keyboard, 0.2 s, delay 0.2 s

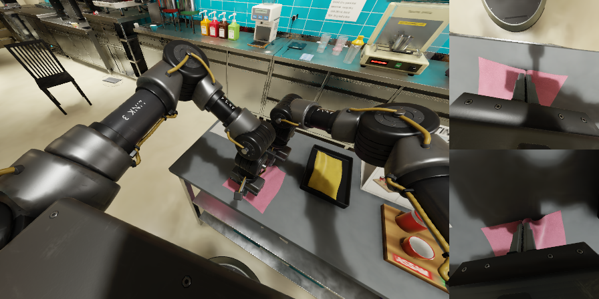R 201 568 415, 0 100 0, 78 0 -62, 2. L 76 567 276, 0 100 0, -78 0 62, 2. Base. Head 20 49. Camera 593, 0 75 66, 100 0 0

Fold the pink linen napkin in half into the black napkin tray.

R> r17 x2 L> r17 x1
